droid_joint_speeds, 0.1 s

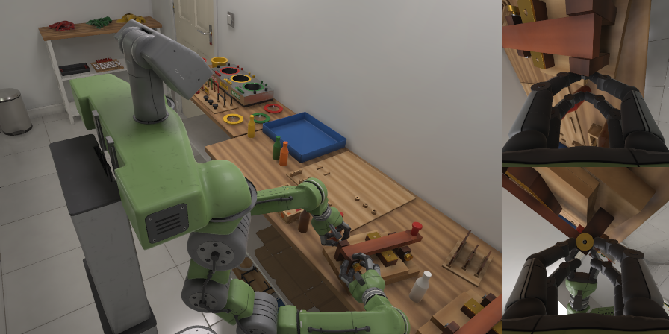R joints 37 -10 42 72 117 -126 -167, 514 -232 104, 47 81 -33, -76 19 -62, 22, tips 19 -19 147, 18 19 147, -18 15 145, -18 -15 146. L joints -39 -7 71 47 18 -99 54, 551 -117 93, 50 -13 -86, -83 20 -51, 8, tips 18 12 145, 18 -12 145, -18 -6 145, -18 4 145. Torso joints 706. Base. Camera -140 -634 961, 44 67 -59, 85 -52 4

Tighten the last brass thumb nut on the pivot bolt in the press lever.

[-0.22, 0.70, 0.42, -1.33, 0.47, -1.12, 2.54, 0.96, 0.000, 0.017, -0.012, 0.000, -0.026, -0.013, 0.000, -0.025, -0.014, 0.000, 0.024, -0.014, 0.00, 0.00, 0.00, 0.00, 0.00, 0.00, 0.00, 1.00, 0.000, 0.000, 0.000, 0.000, 0.000, 0.000, 0.000, 0.000, 0.000, 0.000, 0.000, 0.000, -0.001, 0.000, 0.000, 0.00]
